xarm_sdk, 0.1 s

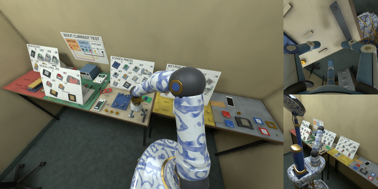R 361 306 55, 0 2 -100, -89 -47 -1, 60, tips 0 -38 140, 33 19 139, -33 19 140. Base. Camera 13 172 727, 62 17 -77, 27 -96 0
arm.set_servo_cartesian([360.5, 305.9, 54.8, -179.7, 0.9, -62.3])
arm.set_gripper_position(360)
arm.move_thumb(0.0, -38.0, 139.8)
arm.move_index(32.9, 19.2, 139.5)
arm.move_middle(-33.1, 19.3, 139.9)
base.move(0.0, 0.0, 0.0)

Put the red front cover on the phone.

arm.set_servo_cartesian([361.0, 305.8, 54.6, -179.7, 0.9, -62.3])
arm.set_gripper_position(359)
arm.move_thumb(0.0, -38.0, 139.9)
arm.move_index(32.8, 19.2, 139.6)
arm.move_middle(-32.9, 19.3, 140.0)
base.move(-4.0, 9.2, 0.0)
